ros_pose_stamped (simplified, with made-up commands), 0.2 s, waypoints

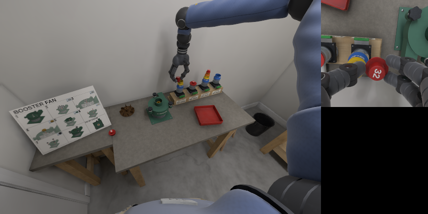R 847 -261 1054, 0 1 -100, -20 98 1, 29, tips 0 -25 176, 15 26 177, -15 26 178. Base. Camera 137 -19 1536, 68 -11 -73, -16 -99 0
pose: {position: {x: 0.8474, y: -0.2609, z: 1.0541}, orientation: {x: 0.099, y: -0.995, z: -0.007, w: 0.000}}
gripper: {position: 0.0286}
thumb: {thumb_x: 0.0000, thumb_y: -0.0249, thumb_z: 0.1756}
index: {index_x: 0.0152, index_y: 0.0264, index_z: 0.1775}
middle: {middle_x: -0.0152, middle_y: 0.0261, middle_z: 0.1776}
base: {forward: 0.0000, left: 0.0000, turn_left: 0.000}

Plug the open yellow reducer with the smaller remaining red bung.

pose: {position: {x: 0.8708, y: -0.2829, z: 1.0553}, orientation: {x: 0.099, y: -0.995, z: -0.003, w: -0.002}}
gripper: {position: 0.0140}
thumb: {thumb_x: 0.0000, thumb_y: -0.0131, thumb_z: 0.1717}
index: {index_x: 0.0152, index_y: 0.0168, index_z: 0.1748}
middle: {middle_x: -0.0152, middle_y: 0.0177, middle_z: 0.1747}
